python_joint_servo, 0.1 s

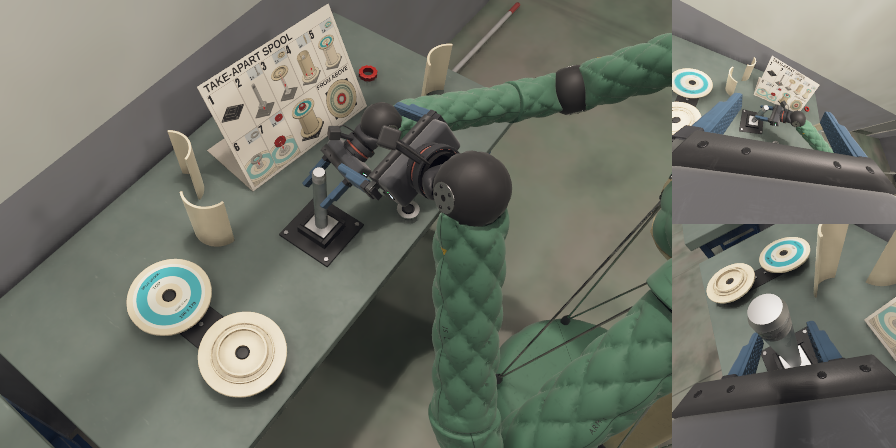R joints 36 11 -54 89 -131 49 -16, 785 233 165, 32 75 -58, 92 -40 -1, 62. L joints 16 42 20 144 64 -89 -144, 582 365 599, 81 -37 -46, -22 -91 34, 110. Torso joints 870. Camera 326 867 1258, 29 -45 -84, -84 -54 -1
right.servo_j([0.633, 0.191, -0.950, 1.553, -2.286, 0.849, -0.281])
right.gripper.move(0.062)
left.servo_j([0.285, 0.736, 0.343, 2.521, 1.109, -1.558, -2.514])
left.gripper.move(0.110)
torso.move(0.870)

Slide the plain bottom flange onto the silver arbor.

right.servo_j([0.632, 0.203, -0.946, 1.574, -2.285, 0.859, -0.274])
left.servo_j([0.290, 0.754, 0.330, 2.513, 1.086, -1.562, -2.521])
